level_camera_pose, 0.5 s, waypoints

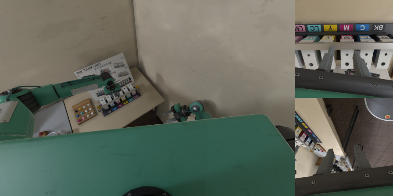R 131 642 211, -67 74 -3, 48 41 -77, 44. L -255 691 408, 0 100 0, -92 0 -40, 41. Base. Head -6 61. Camera 827, 0 87 49, 100 0 0
R533660303433574497548541423044 L436673352500600500408500460041 B500500500 E500500

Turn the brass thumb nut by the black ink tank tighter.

R533660303433574497549541423044 L403673329500600500405500467041
